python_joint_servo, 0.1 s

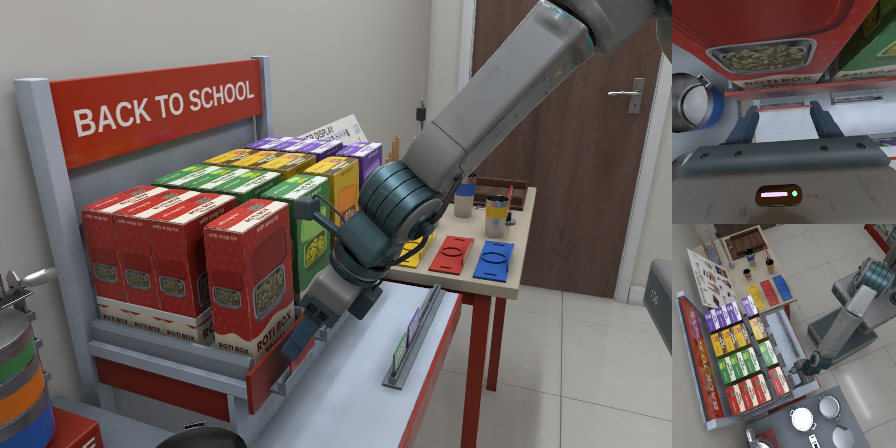R joints -35 41 -8 96 141 -22 70, 653 250 115, 52 -6 -85, -11 -99 0, 69. Torso joints 541. Base. Camera 451 785 478, 27 -90 -35, -96 -28 -2
arm.servo_j([-0.604, 0.717, -0.136, 1.674, 2.464, -0.376, 1.223])
arm.gripper.move(0.069)
torso.move(0.541)
base.move(0.000, 0.000, 0.000)

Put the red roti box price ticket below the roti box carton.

arm.servo_j([-0.600, 0.732, -0.132, 1.649, 2.471, -0.379, 1.214])
arm.gripper.move(0.064)
